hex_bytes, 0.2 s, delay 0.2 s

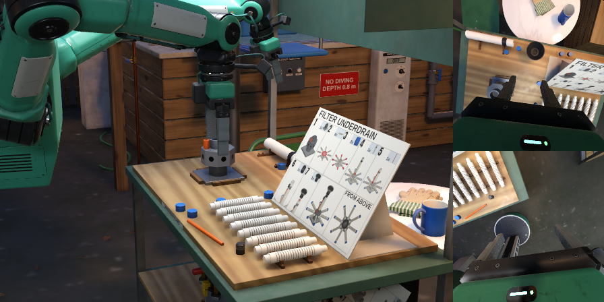R -21 343 1248, 0 100 0, 20 0 -98, 110. L 139 344 1952, 28 95 11, 37 0 -93, 54. Base. Camera 698, 0 28 96, 100 1 0

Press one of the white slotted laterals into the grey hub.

8008008008008008000005B99138F780B8D57F9A78800800800
